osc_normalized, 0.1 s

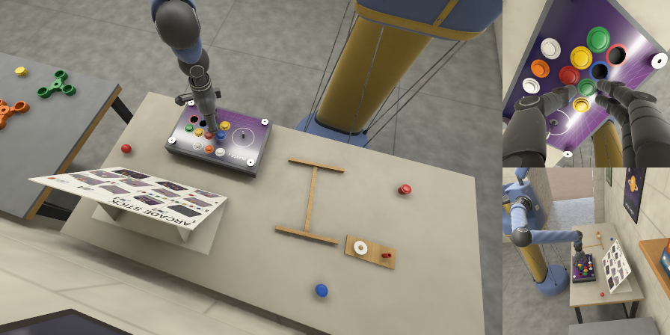R 600 -504 88, -1 0 -100, -79 -61 0, 34, tips 0 -29 177, 15 28 178, -15 28 178. Base. Camera 971 -183 765, -36 -17 -92, -40 92 -1

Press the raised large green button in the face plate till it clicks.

[-0.020, -0.016, 0.020, -0.009, 0.010, 0.000, 0.54, 0.000, 0.000, 0.000, 0.000, 0.000, 0.000, 0.000, 0.000, 0.000, 0.000, 0.000, 0.000]
